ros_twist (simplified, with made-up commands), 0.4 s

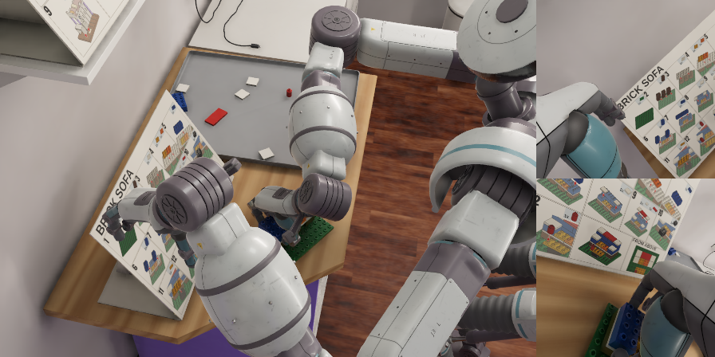R 507 307 40, 3 -6 -100, 96 -27 5, 39, tips 21 18 144, 22 99 146, 9 56 79. L 579 605 302, 0 0 -100, -100 0 0, 119, tips 21 14 152, 30 -130 154, 6 -130 154. Base. Camera 107 1064 1183, 32 -58 -75, -87 -49 1

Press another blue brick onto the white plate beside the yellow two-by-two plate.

right_twist: {linear: {x: 0.012, y: -0.014, z: 0.087}, angular: {x: 0.00, y: 0.00, z: 0.00}}
right_gripper: {position: 0.044}
right_thumb: {thumb_x: -0.002, thumb_y: -0.012, thumb_z: 0.023}
right_index: {index_x: -0.002, index_y: 0.018, index_z: 0.022}
right_middle: {middle_x: 0.000, middle_y: -0.003, middle_z: 0.010}
left_twist: {linear: {x: 0.000, y: 0.000, z: 0.000}, angular: {x: 0.00, y: 0.00, z: 0.00}}
left_gripper: {position: 0.119}
left_thumb: {thumb_x: 0.000, thumb_y: 0.000, thumb_z: 0.000}
left_index: {index_x: 0.000, index_y: 0.000, index_z: 0.000}
left_middle: {middle_x: 0.000, middle_y: 0.000, middle_z: 0.000}
cmd_vel: {linear: {x: 0.000, y: 0.000}, angular: {z: 0.000}}
